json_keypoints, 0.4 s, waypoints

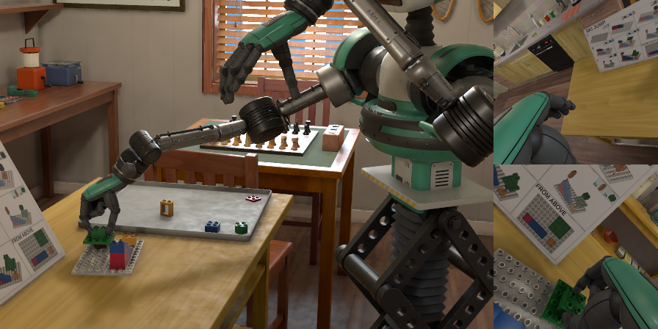R 686 -196 51, 2 -1 -100, 95 -30 2, 14, tips 15 26 124, 15 66 125, 7 45 63, -10 44 56, -22 42 51. L 456 292 441, 0 0 -100, -100 0 0, 96, tips 15 12 123, 21 -106 124, 4 -106 125, -13 -107 122, -28 -104 102. Base. Camera 806 1405 637, -27 -93 -26, -96 28 2
{"right": {"points": [684.2, -194.2, 171.4, 669.6, -190.7, 51.1, 702.3, -200.8, 51.8], "thumb": [14.7, 26.1, 123.7], "index": [14.9, 65.9, 124.9], "middle": [6.7, 44.9, 62.5], "ring": [-10.2, 43.5, 55.5], "little": [-22.1, 42.2, 50.6]}, "left": {"points": [456.3, 291.9, 561.2, 398.3, 291.5, 441.2, 514.3, 291.6, 441.2], "thumb": [15.1, 12.0, 123.1], "index": [21.1, -105.7, 124.2], "middle": [4.0, -106.2, 125.3], "ring": [-12.5, -106.9, 121.5], "little": [-28.1, -104.4, 102.2]}, "base": [0.0, 0.0, 0.000]}

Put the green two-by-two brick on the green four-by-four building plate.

{"right": {"points": [685.5, -195.0, 167.4, 675.8, -193.6, 47.3, 696.3, -200.0, 47.5], "thumb": [14.8, 25.1, 123.7], "index": [14.8, 67.1, 124.9], "ring": [-10.3, 43.7, 55.4], "little": [-21.7, 42.2, 50.5]}, "left": {"points": [460.2, 290.8, 560.3, 401.8, 290.5, 440.5, 517.8, 290.6, 440.2]}, "base": [0.2, 0.1, 0.001]}
